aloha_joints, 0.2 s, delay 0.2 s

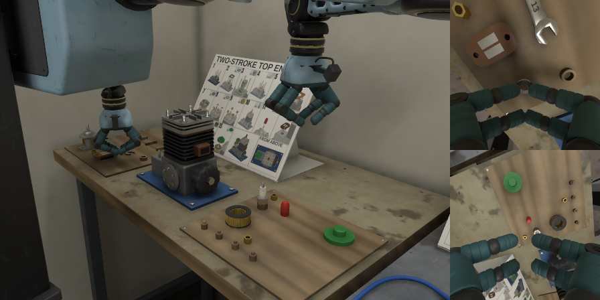R joints 81 68 -90 127 -98 85 89, 382 -233 195, 0 1 -100, -87 50 0, 14, tips 19 -15 109, 19 15 109, -19 15 109, -19 -15 109. L joints 73 68 -113 116 -116 59 17, 351 284 26, 0 0 -100, 77 -64 0, 8, tips 19 11 109, 19 -13 109, -19 -6 108, -19 7 108. Torso joints 842. Base. Camera -278 -561 412, 74 57 -34, 61 -79 0
[1.271, 1.188, -1.977, 2.022, -2.026, 1.025, 0.298, 0.07, 0.019, 0.011, 0.109, 0.019, -0.013, 0.109, -0.019, -0.006, 0.108, -0.019, 0.007, 0.108, 1.413, 1.186, -1.566, 2.208, -1.705, 1.484, 1.553, 0.13, 0.019, -0.015, 0.109, 0.019, 0.015, 0.109, -0.019, 0.015, 0.109, -0.019, -0.015, 0.109, 0.842, 0.000, 0.000, 0.000]

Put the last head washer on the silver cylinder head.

[1.369, 1.175, -1.966, 2.155, -1.988, 1.142, -0.231, 0.00, 0.019, 0.008, 0.107, 0.019, -0.007, 0.106, -0.019, -0.005, 0.106, -0.019, 0.005, 0.106, 1.413, 1.186, -1.566, 2.208, -1.705, 1.484, 1.552, 0.13, 0.019, -0.015, 0.109, 0.019, 0.015, 0.109, -0.019, 0.015, 0.109, -0.019, -0.015, 0.109, 0.842, 0.000, 0.000, 0.000]
